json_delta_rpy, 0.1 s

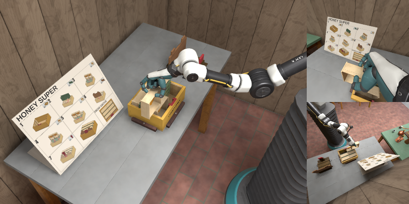R 701 -248 227, 31 39 -87, 80 -59 2, 20, tips 17 23 107, 17 70 108, 7 45 63, -10 43 56, -22 42 51. Base. Camera 792 588 1163, -8 -65 -76, -99 12 0

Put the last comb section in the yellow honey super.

{"arm": {"position": {"x": -0.3, "y": -0.4, "z": 0.1}, "grip": 0.05}, "base": {"forward": -11.8, "left": -16.2, "turn_left": 0.0}}
